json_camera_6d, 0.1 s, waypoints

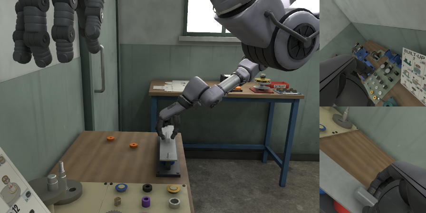R 33 117 1082, -4 96 28, -100 -3 -6, 23, tips 16 28 124, 22 66 125, 5 66 125, -12 43 56, -28 40 52. L -97 -64 289, -2 96 27, 22 -26 94, 96, tips 15 12 123, 26 -105 124, 5 -106 125, -16 -106 122, -40 -102 103. Base. Camera 484, 2 -96 -27
{"right": {"position": [0.033, 0.117, 1.082], "rotation": [0.054, 0.281, -0.958, -0.998, -0.028, -0.064], "gripper": 0.023, "thumb": [0.016, 0.028, 0.124], "index": [0.022, 0.066, 0.125], "middle": [0.005, 0.066, 0.125], "ring": [-0.012, 0.043, 0.056], "little": [-0.028, 0.040, 0.052]}, "left": {"position": [-0.097, -0.064, 0.289], "rotation": [-0.976, -0.075, 0.203, 0.215, -0.260, 0.941], "gripper": 0.096, "thumb": [0.015, 0.012, 0.123], "index": [0.026, -0.105, 0.124], "middle": [0.005, -0.106, 0.125], "ring": [-0.016, -0.106, 0.122], "little": [-0.040, -0.102, 0.103]}, "base": [0.000, 0.000, 0.000]}

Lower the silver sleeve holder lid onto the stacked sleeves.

{"right": {"position": [0.033, 0.118, 1.082], "rotation": [0.048, 0.281, -0.958, -0.998, -0.027, -0.058], "gripper": 0.030, "thumb": [0.015, 0.024, 0.124], "index": [0.022, 0.068, 0.125], "middle": [0.005, 0.070, 0.125], "ring": [-0.012, 0.042, 0.061], "little": [-0.027, 0.038, 0.058]}, "left": {"position": [-0.098, -0.064, 0.289], "rotation": [-0.975, -0.077, 0.207, 0.220, -0.259, 0.941], "gripper": 0.096, "thumb": [0.015, 0.012, 0.123], "index": [0.026, -0.105, 0.124], "middle": [0.005, -0.106, 0.125], "ring": [-0.016, -0.106, 0.122], "little": [-0.040, -0.102, 0.103]}, "base": [0.000, 0.000, 0.000]}
